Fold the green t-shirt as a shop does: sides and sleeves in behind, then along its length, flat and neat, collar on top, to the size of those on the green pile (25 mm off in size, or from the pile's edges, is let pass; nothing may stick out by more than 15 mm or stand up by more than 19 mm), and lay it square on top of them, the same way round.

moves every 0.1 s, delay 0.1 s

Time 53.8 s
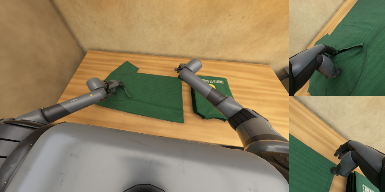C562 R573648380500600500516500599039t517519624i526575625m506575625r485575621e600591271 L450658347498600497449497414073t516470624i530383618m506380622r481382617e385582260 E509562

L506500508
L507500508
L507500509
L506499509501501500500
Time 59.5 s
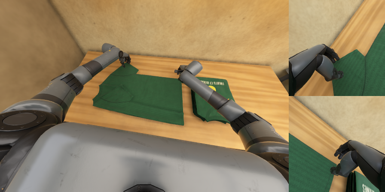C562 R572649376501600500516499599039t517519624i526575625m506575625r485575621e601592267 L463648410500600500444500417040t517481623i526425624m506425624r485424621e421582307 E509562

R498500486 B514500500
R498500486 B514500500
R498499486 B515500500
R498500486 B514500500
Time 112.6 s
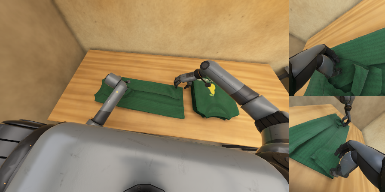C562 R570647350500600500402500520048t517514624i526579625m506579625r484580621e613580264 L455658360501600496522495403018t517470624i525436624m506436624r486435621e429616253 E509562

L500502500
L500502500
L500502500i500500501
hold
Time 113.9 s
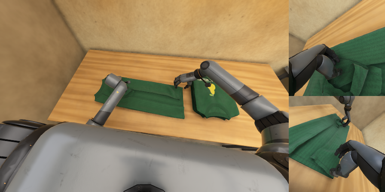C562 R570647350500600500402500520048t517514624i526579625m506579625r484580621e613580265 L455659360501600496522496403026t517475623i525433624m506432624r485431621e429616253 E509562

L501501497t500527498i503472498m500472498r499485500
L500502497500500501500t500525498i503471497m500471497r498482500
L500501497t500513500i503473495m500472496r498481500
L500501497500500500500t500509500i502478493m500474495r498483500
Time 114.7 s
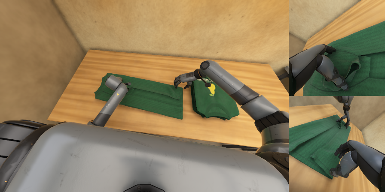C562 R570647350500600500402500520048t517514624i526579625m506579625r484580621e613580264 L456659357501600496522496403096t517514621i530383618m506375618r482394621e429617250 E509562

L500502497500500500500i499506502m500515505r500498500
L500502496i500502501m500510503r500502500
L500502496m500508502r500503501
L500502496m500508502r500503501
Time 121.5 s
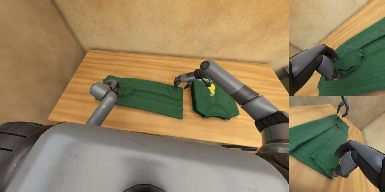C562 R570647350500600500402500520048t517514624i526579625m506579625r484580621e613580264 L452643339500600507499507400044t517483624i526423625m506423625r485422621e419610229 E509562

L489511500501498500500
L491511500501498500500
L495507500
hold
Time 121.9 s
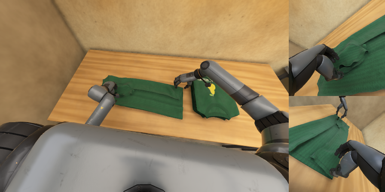C562 R570647350500600500402500520048t517514624i526579625m506579625r484580621e613580264 L447648340500600509501509400044t517483624i526423625m506423625r485422621e418609227 E509562

hold
L500501500
L500503500
L500504501
L499505501
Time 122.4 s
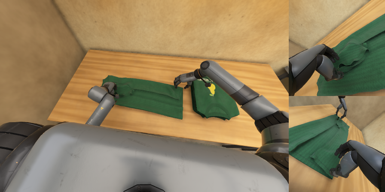C562 R570647350500600500402500520048t517514624i526579625m506579625r484580621e613580264 L447649340500600509501509400044t517483624i526423625m506423625r485422621e418609226 E509562

L499506500
L500506500
L500505500
L500505500
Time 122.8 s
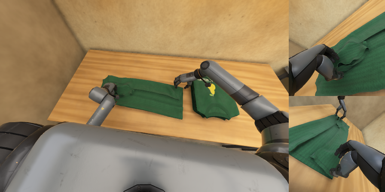C562 R570647350500600500402500520048t517514624i526579625m506579625r484580621e613580264 L447651340500600509501509400044t517483624i526423625m506423625r485422621e419610226 E509562

L499506500
L499506501
L500505501
L500505500
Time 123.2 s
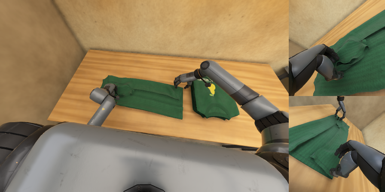C562 R570647350500600500402500520048t517514624i526579625m506579625r484580621e613580264 L446654340500600509501509400044t517483624i526423625m506423625r485422621e419610226 E509562

L500505500
L500503500
L500501500
hold
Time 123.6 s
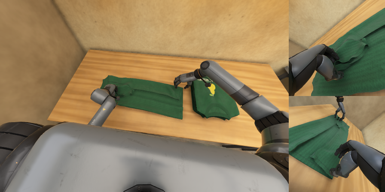C562 R570647350500600500402500520048t517514624i526579625m506579625r484580621e613580264 L446656340500600509501509400044t517483624i526423625m506423625r485422621e419610226 E509562

hold
Lt500497500i500503500m500503500r500503500
Lt500495500i500505500m500505500r500505500
Lm500505500r500505500
Lt500495500i500505500m500505500r500505500
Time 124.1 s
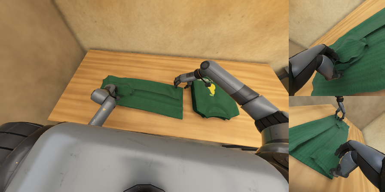C562 R570647350500600500402500520048t517514624i526579625m506579625r484580621e613580264 L446656340500600509501509400037t517480624i526427625m506427625r485426621e419610226 E509562

Lt500496500i500505500m500505500r500506500
Lt500495500i500505500m500505500r500505500
Lt500495500i500505500m500505500r500506500
Lt500495500i500505500m500505500r500506500
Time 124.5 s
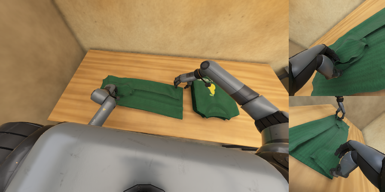C562 R570647350500600500402500520048t517514624i526579625m506579625r484580621e613580264 L446656340500600509501509400026t517475624i525433625m506433625r486432621e420610226 E509562

Lt500495500i500505500m500505500r501506500
Lt500495500i500505500m500505500r501506500
Lt500495500i500505500m500505500r501506500
Lt500495500i500505500m500506500r501506500
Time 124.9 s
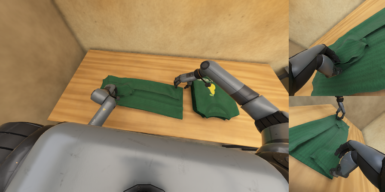C562 R570647350500600500402500520048t517514624i526579625m506579625r484580621e613580264 L446656340500600509501509400013t517469624i525439625m506439625r486440621e420610226 E509562

Lt500494500i500505500m500506500r501506500
Lt500494500i499505500m500506500r501506500
Lt500494500i499506500m500506500r501506499
Lt500494500i499506500m500506500r501506499
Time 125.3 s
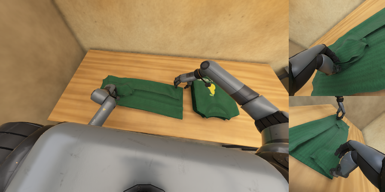C562 R570647350500600500402500520048t517514624i526579625m506579625r484580621e613580264 L446656340500600509501509400000t517462624i524445625m506446625r487448621e420610226 E509562

Lt500493499i499507499m500506499
Li500504499m500503499
Lt502479492i499513495m500507496
Lt505464483i498521490m500512493
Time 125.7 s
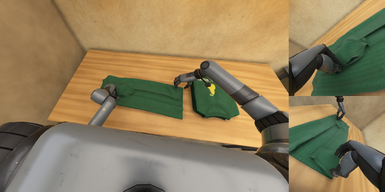C562 R570647350500600500402500520048t517514624i526579625m506579625r484580621e613580264 L446656340500600509501509400000t516462625i524448626m506449626r487452621e419610226 E509562

Lt507455474i498527486m500515491
hold
Lt508456475
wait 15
L500499497503499500500
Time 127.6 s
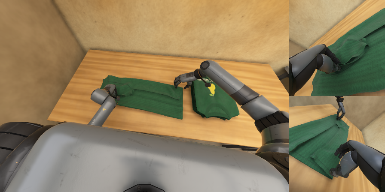C562 R570647350500600500402500520048t517514624i526579625m506579625r484580621e613580264 L446656340500600509501509400000t515460624i524448625m506449626r487453621e419610226 E509562

L500498494505498501500
L500498492506498501500
L500498492506498500500
L501498493506498500500
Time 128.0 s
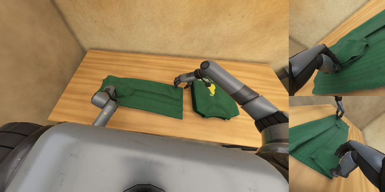C562 R570647350500600500402500520048t517514624i526579625m506579625r484580621e613580264 L446655338499599516504516401000t515460624i524448625m506449626r487453621e422609221 E509562

L500498493506498500500
L500498492505498500500
L500497493505498501500
L501498496
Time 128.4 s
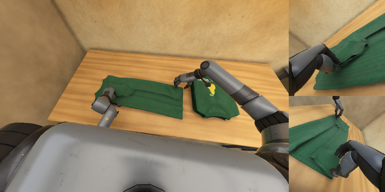C562 R570647350500600500402500520048t517514624i526579625m506579625r484580621e613580264 L446654335498597524507524403000t515460624i524448625m506449626r487453621e427608214 E509562

Lm500515492
hold
hold
hold
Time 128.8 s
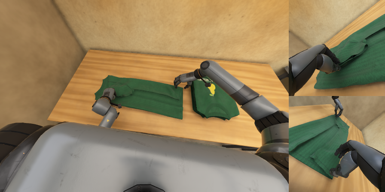C562 R570647350500600500402500520048t517514624i526579625m506579625r484580621e613580264 L446654335497597526508526404000t515460624i524448625m506449626r487453621e429607212 E509562

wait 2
Le490498502
L499500500e479495505
Le474494507
Le473493508
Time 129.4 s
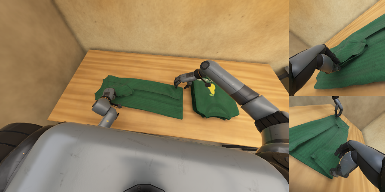C562 R570647350500600500402500520048t517514624i526579625m506579625r484580621e613580264 L446654335497597526507526404000t515460624i524448625m506449626r487453621e425606213 E509562

L500500500501500500500e474492509
L500501498504499500500e489495500
L500501496507498500500
L501501494509498500500
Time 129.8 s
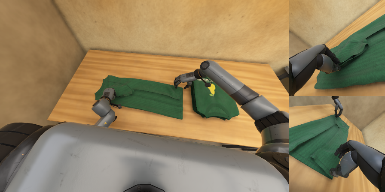C562 R570647350500600500402500520048t517514624i526579625m506579625r484580621e613580264 L446654334497596528508528404000t515460624i524448625m506449626r487453621e416604215 E509562

L501501494510498501500
L501502495510497501500e529499482
L500502495510497501500e524498485
L500502495510498501500e519497487
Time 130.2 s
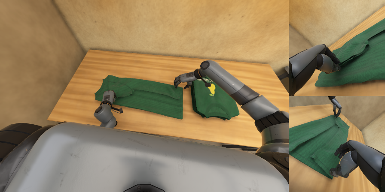C562 R570647350500600501402500520048t517514624i526579625m506579625r484580621e613580265 L446654333495591541511542410000t515460624i524448625m506449626r487453621e427604207 E509562

L500502495509498501500e508497492
L501502496506499500500e500497496
hold
hold
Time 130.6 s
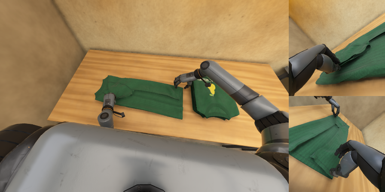C562 R570647350500600500402500520048t517514624i526579625m506579625r484580621e613580264 L446655331492585552513553416000t515460624i524448625m506449626r487453621e431602203 E509562

hold
hold
L500499500
L500498500t506465482i498520491m500510494r500496501
L500498499500500501500t503488494i500503497m500497498r499488501
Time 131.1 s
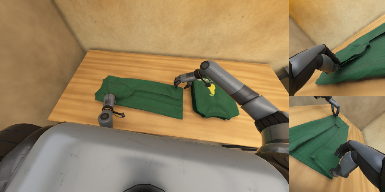C562 R570647350500600500402500520048t517514624i526579625m506579625r484580621e613580264 L446655331493585552513553416000t515460624i524448625m506449626r487453621e431602203 E509562

L500498499t502509499i501489500m500485500r499485500e492498501
Lt502514500i501488499m500484500e487498503
L499499500t502517500i501485499m500487499r499491500
L500499499t500509500i501492499m500496499r499494500
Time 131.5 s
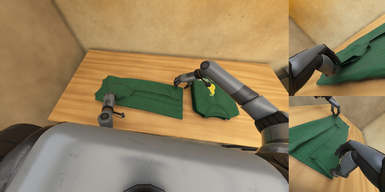C562 R570647350500600500402500520048t517514624i526579625m506579625r484580621e613580264 L446654331492585552513553416011t517466623i525440625m506437625r486439621e428602204 E509562

Lt500502500i500497500
L501499499
L500499498
L500499495
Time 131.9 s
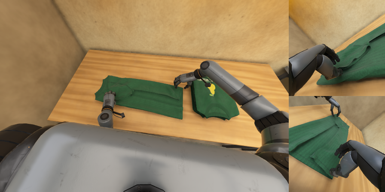C562 R570647350500600500402500520048t517514624i526579625m506579625r484580621e613580264 L446654331492585552513553416025t517474623i525432624m506432624r486433621e428602204 E509562

L500499492499500500500e496495495
L501499489
L502500487499500500500
L502500487498500500500
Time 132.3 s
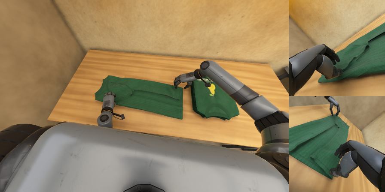C562 R570647350500600500402500520048t517514624i526579625m506579625r484580621e613580264 L447653327492585552513552416025t517474624i525433624m506432624r486433621e427599201 E509562

L503499488497501500500
L504497491495503500500
L504495495492506499500
L505491497490507499500
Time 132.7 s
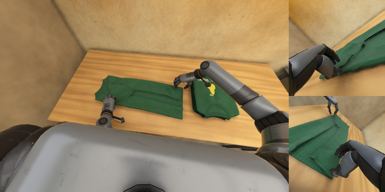C562 R570647350500600500402500520048t517514624i526579625m506579625r484580621e613580264 L448653322493588548511548413025t517474624i525433624m506432624r486433621e428596197 E509562

L506489497490507500500
L506487496490507500500
L507485497489507500500
L509483498489507500500
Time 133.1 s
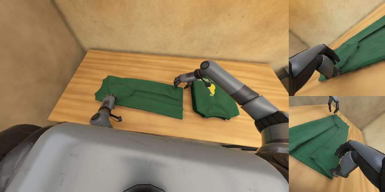C562 R570647350500600500402500520048t517514624i526579625m506579625r484580621e613580264 L451648320498594535502535406025t517474624i525433624m506432624r486433621e415593201 E509562

L509483499490507499500
L506489499494505499500
hold
hold
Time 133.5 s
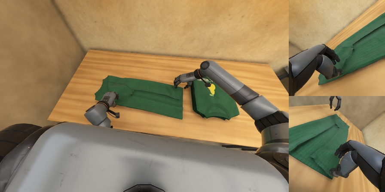C562 R570647350500600500402500520048t517514624i526579625m506579625r484580621e613580264 L454642319502598522492522403025t517474624i525433624m506433624r486433621e402590210 E509562

hold
L511497503499505501500t500506500i501494500m500494500r499494500
L522495505498511501500t500512500i501489500m500489500r499489500
L526494506497513501500i501490500m500490500r499490500
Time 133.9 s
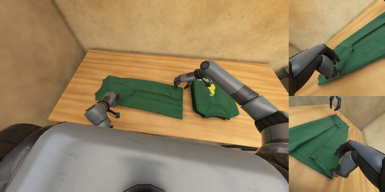C562 R570647350500600501402500520048t517514624i526579625m506579625r484580621e613580265 L456642319502598521489521403027t517475624i525431624m506431624r485431621e401591213 E509562

L526495505497513501500e486504533
L527495503498513501500
L527495503498514501500r500499500
L527496502497514501500
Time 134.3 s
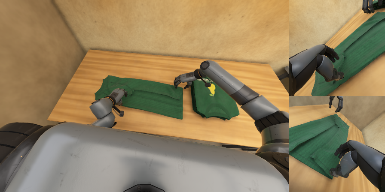C562 R570647350500600500402500520048t517514624i526579625m506579625r484580621e613580264 L468640321503599517470517406047t517485624i526422624m506421624r485421621e396593226 E509562

L527496502497513501500
L527497502498513501500
L527497501498513501500
L527498500497513501500
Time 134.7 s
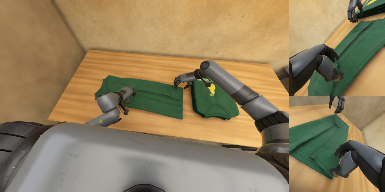C562 R570647350500600500402500520048t517514624i526579625m506579625r484580621e613580264 L480638321504599512451513414048t517485624i526421624m506421624r485421621e395596240 E509562

L528498500497513501500
L528498499497513500500
L528498499497513500500
L528499498498513501500
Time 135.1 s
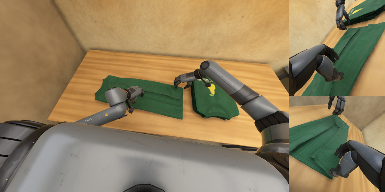C562 R570647350500600500402500520048t517514624i526579625m506579625r484580621e613580264 L492637321504600507434508425048t517486624i526421624m506421624r485421621e397599253 E509562

L528499497498513501500
L528499496498513500500
L528500495499513500500
L528501495500512501500
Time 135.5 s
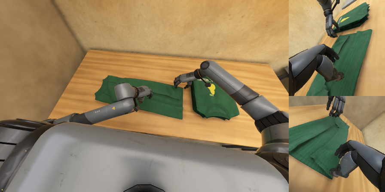C562 R570647350500600500402500520048t517514624i526579625m506579625r484580621e613580264 L505637319504600503420505440048t517486624i526421624m506421624r485421621e403601265 E509562

L529502495500512501500
L529502494499513500500
L529502493499513500500
L529503493500512500500
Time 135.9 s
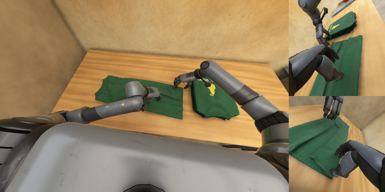C562 R570647350500600500402500520048t517514624i526579625m506579625r484580621e613580264 L517638317502600502410503456048t517486624i526421624m506421624r485421621e411603275 E509562

L529504493500512500500
L529504492500513500500
L529504492500513500500
L529505491500512500500
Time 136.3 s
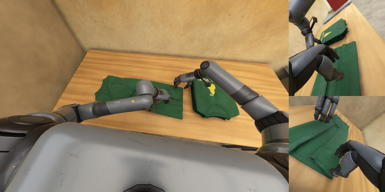C562 R570647350500600500402500520048t517514624i526579625m506579625r484580621e613580264 L530640313502600502403502475048t517486624i526421624m506421624r485421621e420604284 E509562

L530506490499512501500
L530506490500512501500
L530506490500513500500
L530507489500513500500
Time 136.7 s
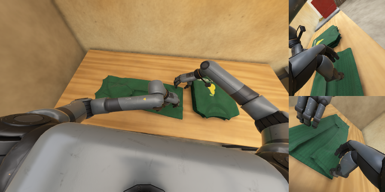C562 R570647350500600500402500520048t517514624i526579625m506579625r484580621e613580264 L543642309501600501400501493048t517486624i526421624m506421624r485421621e432604291 E509562

L530507488500512500500
L530507487499512500500
L528507488499512500500
L517505493500507500500
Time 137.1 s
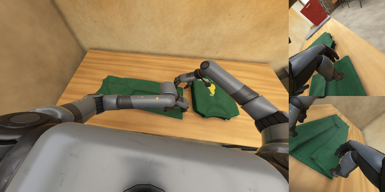C562 R570647350500600500402500520048t517514624i526579625m506579625r484580621e613580264 L557646304500600500401500513048t517486624i526421624m506421624r485421621e445602296 E509562

L505501498
hold
hold
hold
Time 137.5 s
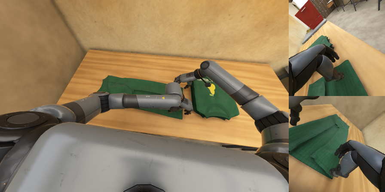C562 R570647350500600500402500520048t517514624i526579625m506579625r484580621e613580264 L561647302500600500402500519048t517486624i526421624m506421624r485421621e450601297 E509562

hold
R500501500t500503500i500498500m500499500r500498500 L501502500t500497500i500501500r500502500
R500503500t500511498i500494499m500497499 L500504500t500490499i500505500m500502500
R500505500t500504500i500498500m500499500r500498500 L500505499t500496500i500502500m500501500
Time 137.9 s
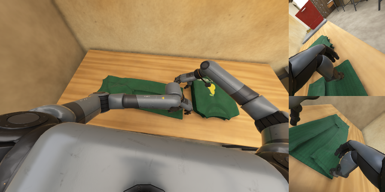C562 R570648350500600500402500520047t517515624i526579625m506579625r485579621e613580264 L561647302500600500402500519047t517485624i526422624m506421624r485421621e449601297 E509562

R501506500t500499500m500499500 L500505499t500490499i500506500m500504500
R501505500 L500505499500501500500t500504500i500499500m500501500
R501505500t500497500i500501500 L500506500i500498500
R500505500 L501506500
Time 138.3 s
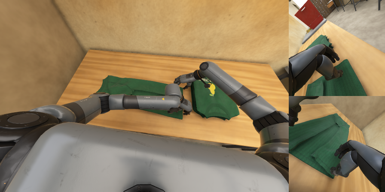C562 R570650350500600500402500520042t517518623i526576625m506577624r485577621e612581265 L561650302500600500402500519035t517477623i526426624m506424624r485423621e450602297 E509562

R500506500 L501505499
R501505501 L500505499
R501505500499500500500 L500505500
R501505500 L500505500
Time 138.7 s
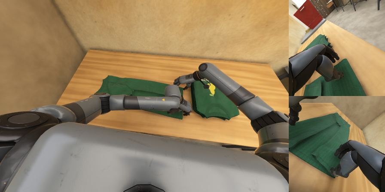C562 R571652351500600500402500520044t517517623i526577625m506577624r485577621e612582265 L562652302500600500402500520043t517483623i526423625m506424624r485423621e450602296 E509562

R501505501 L500506499
R500505501 L501506499
R500505500 L501505499
R501506500 L500505499500501500500
